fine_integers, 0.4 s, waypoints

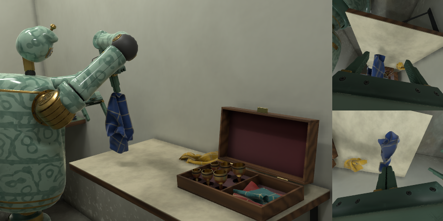R 450 0 327, 16 -1 -99, -40 91 -7, 1. L 459 236 177, 2 -61 -79, 100 2 0, 90. Base. Camera -373 -1504 586, 57 80 -21, 80 -59 -8
44980,-32,32674,-6256,29217,-598,136,45907,23640,17664,18247,18592,-6138,9014,0,0,0

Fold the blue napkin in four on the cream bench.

44707,842,32780,-8872,28634,-847,0,45905,23650,17663,18246,18591,-6141,9013,-1,-5,-1
